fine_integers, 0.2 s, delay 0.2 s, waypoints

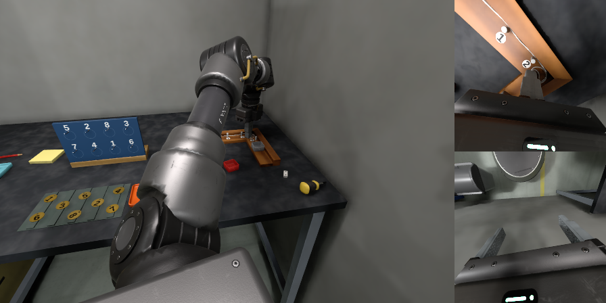R 385 34 287, 0 0 -100, 0 100 0, 110. L 432 770 26, 0 0 -100, 90 43 0, 0. Camera 82 84 419, 30 80 -53, 94 -35 0
38542,3379,28672,-10,-31415,5,11000,43194,77037,2586,-16788,-26505,40,0

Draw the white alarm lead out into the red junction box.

38536,3358,28681,-10,-31415,3,11000,42293,77371,7586,-16734,-26619,26,0
